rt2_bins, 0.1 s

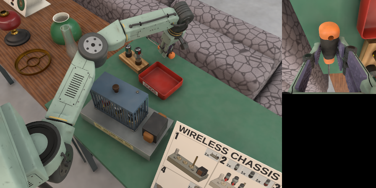R 863 259 62, 1 28 -96, -100 -6 -2, 32. Base. Camera 318 -354 833, 32 49 -81, 83 -56 -2

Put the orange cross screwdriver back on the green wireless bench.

0 128 129 121 131 128 127 255 128 128 128
